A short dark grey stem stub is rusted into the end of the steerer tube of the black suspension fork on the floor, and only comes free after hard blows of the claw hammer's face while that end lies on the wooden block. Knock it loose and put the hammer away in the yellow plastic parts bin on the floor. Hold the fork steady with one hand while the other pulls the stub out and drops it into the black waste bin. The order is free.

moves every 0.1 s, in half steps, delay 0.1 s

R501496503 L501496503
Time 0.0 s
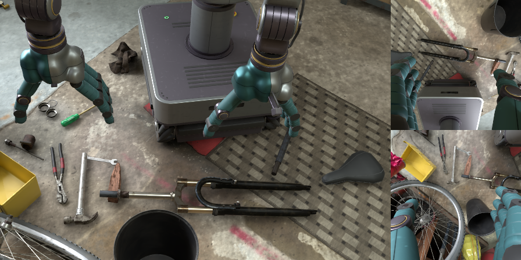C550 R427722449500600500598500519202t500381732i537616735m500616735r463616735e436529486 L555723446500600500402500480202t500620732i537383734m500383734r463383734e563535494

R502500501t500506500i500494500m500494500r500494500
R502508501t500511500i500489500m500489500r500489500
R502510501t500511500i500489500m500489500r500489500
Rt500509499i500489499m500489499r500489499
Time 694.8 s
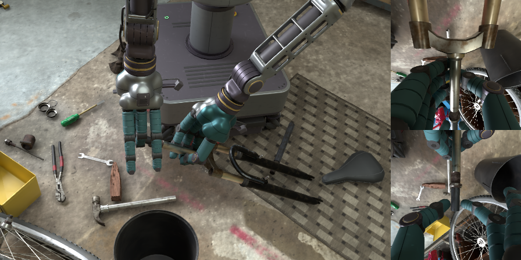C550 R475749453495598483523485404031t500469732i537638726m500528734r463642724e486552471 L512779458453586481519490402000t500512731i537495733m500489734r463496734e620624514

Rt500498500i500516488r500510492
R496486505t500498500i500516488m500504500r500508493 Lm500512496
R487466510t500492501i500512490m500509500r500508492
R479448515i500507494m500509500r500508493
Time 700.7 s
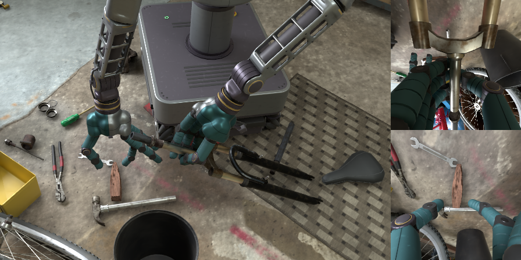C550 R447820478501597476598504520066t500452732i537664706m500546735r463664707e474628492 L512779458453586481519490402000t500512731i537495734m500489735r463496733e620624514

R499558487t500502500i500500501m500497500r500500499
R498562488i500501499m500500501
R501558487t500499500m500503501r500503498
R503548488r500502499e448554563
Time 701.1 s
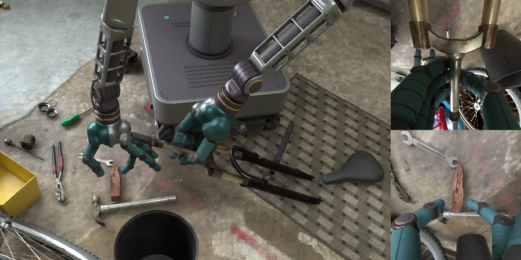C550 R447831475501597477598504520059t500454732i537662708m500542734r463662707e469638501 L512779458453586481519489402000t500512731i537495734m500489735r463496733e620624515

R506538492e430542564 Lr500509496
R497524490e427534561
R496508494e451520540
R495496496496500498500e472508521
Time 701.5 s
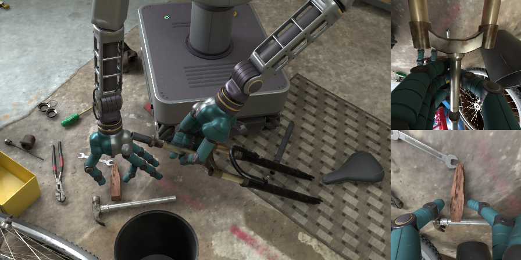C550 R448841473500597477598505520062t500454732i537664707m500544735r463664707e459647512 L512779458453586481519489402000t500512731i537495734m500489735r463496734e620624515

R501492503e485502511
Rt500502500m500497500e492504510
Rt500504500m500495500
Rm500495500
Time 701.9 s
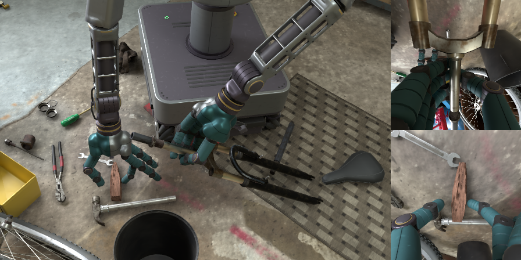C550 R447841472500597476598505520061t500454732i537664707m500544735r463664707e456647514 L512779458453586481519489402000t500512731i537495734m500489735r463496734e620624514

Rt500504500m500495500
Rt500504500m500495500
Rt500504500m500495500
Rt500504501m500499500
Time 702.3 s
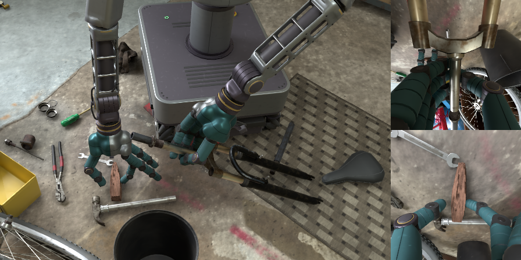C550 R447841472501597476598504520050t500459732i537664707m500537735r463664707e456647514 L512779457453586481520489402000t500512731i537495734m500489735r463496734e620624514

Rt500504500
Rt500505500
Rt500505500
Rt500505500
Rt500505500
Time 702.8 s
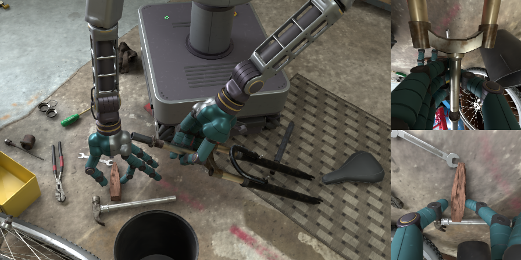C550 R447841472501597476598504520043t500465732i537664707m500537735r463664707e456647514 L512779457452586481519489402000t500512731i537495734m500489735r463496734e620624514

Rt500505500
Rt500505500
Rt500505500
Rt500505500
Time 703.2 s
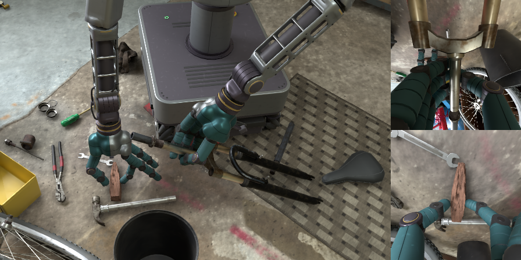C550 R447841472501597476598504520038t500471732i537664707m500537735r463664707e456647514 L512779457452586481519489402000t500512731i537495734m500489735r463496734e620624514

Rt500505500
Rt500505500
Rt500502499m500494498r500499501
Rt500509496i500493506m500483495r500493506
Rt500515493i500490508m500472490r500490508
Rt500518493i500490508m500470490r500490508
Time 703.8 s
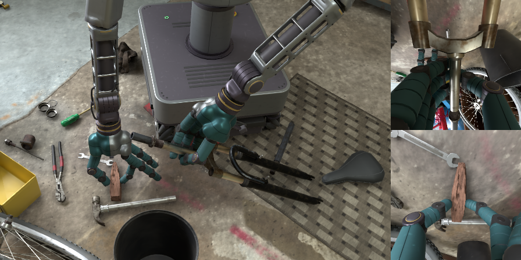C550 R447841472501597476598504520032t500475732i537663708m500536734r463663708e456647514 L512779457452586481519489402000t500512731i537495734m500489735r463496734e620624514

Ri500490508r500490508
Rt500517493i500490507r500490507
Ri500489507r500489507
Ri500489507r500489507
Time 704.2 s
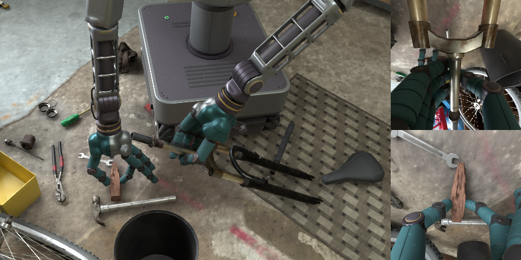C550 R447841472501597476598504520030t500476731i537650718m500534734r463650718e456647514 L512779457452586481519489402000t500512731i537495734m500489735r463496734e620624515

Ri500489507r500489507 Lr500510495
Ri500489506r500489506
Ri500489506r500489506
Ri500490505r500491504
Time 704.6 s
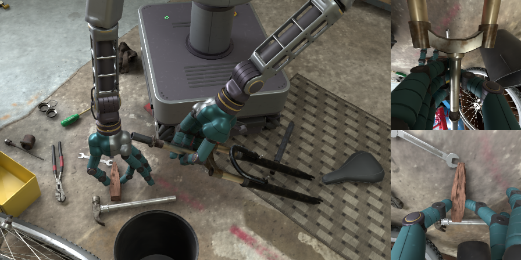C550 R447841472501597476598504520030t500476731i537636726m500534734r463636727e456647514 L512779457452586481519489402000t500512731i537495733m500489735r463496734e620624515

R501492503i500491504r500491504
hold
hold
hold
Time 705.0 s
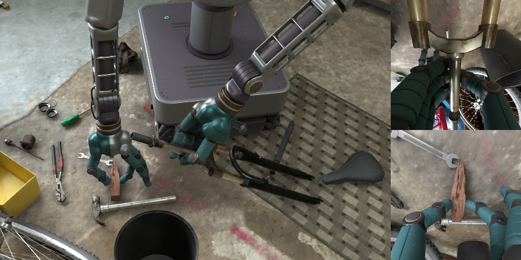C550 R447841473501597476598504520030t500476731i537625732m500534734r463625732e456647514 L512779457452586481519489402000t500512731i537495733m500489735r463496734e620624515

R502492501
R502488501
R502480501
R502472501
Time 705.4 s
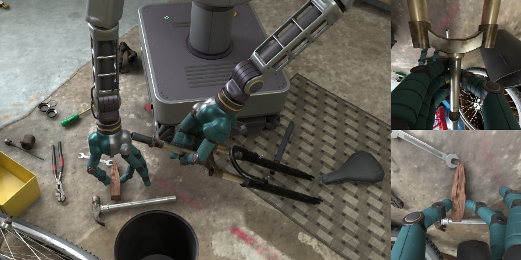C550 R447840473501597476598504520030t500476731i537624732m500534734r463624732e456646513 L512779457452586481520489403000t500512731i537495733m500489735r463496734e620624515

R500454504
R495438507
R480442507
R463460506e458466487
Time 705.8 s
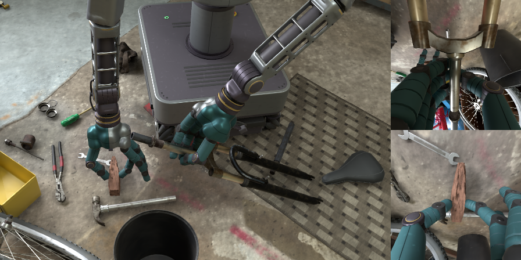C550 R446831473500597475598505520030t500476731i537624732m500534734r463624732e458638504 L512779457452586481519489402000t500512731i537495733m500489735r463496734e620624514

R444478505e434486514
R432486502e424494527
R430490502e419500538
R428490501
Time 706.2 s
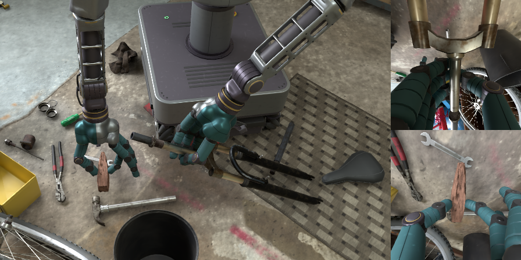C550 R435827474500597476598505520030t500476731i537624732m500534734r463624732e449633503 L512779457453586481520489403000t500512731i537495734m500489735r463496734e620624515

R430490502
R433492501
R447502502
R462512502
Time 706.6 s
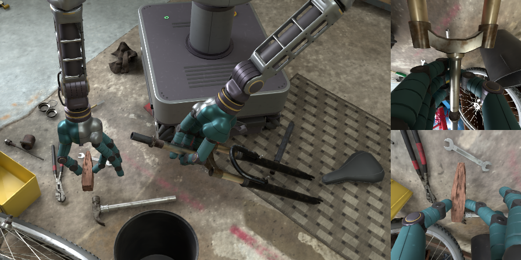C550 R421827474500597477598505520030t500476731i537624732m500534734r463624732e435633511 L512779457453586481520489403000t500512731i537495733m500489735r463496734e620624515

R483520499496500498500e445552603
R493520497e456558612
R491516496496502500500e478560601
R492514494e502556581
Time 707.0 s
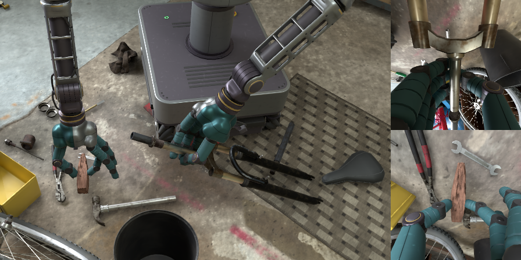C550 R417832474500598478598504521030t500476731i537624732m500534734r463624732e425641528 L512779457453586481520489403000t500512731i537495734m500489735r463496734e621624515

R492518499e520554562
R499522502e534552544
R501520503e541544527
R504510502
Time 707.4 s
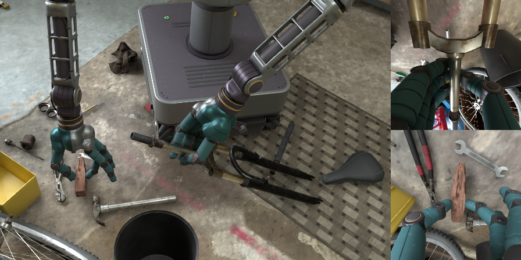C550 R415837474501598478598504520030t500476731i537624732m500534734r463624732e427651541 L512779457453586481519489402000t500512731i537495733m500489735r463496734e621624514

hold
hold
R504494500497500501500
R504494502
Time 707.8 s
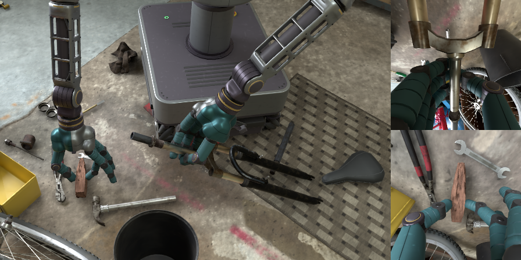C550 R415838474501597476598504520030t500476731i537624732m500534734r463624732e430653542 L512779457452586481519489402000t500512731i537495733m500489735r463496734e621624514

hold
hold
R506496502
R510498506e512504492
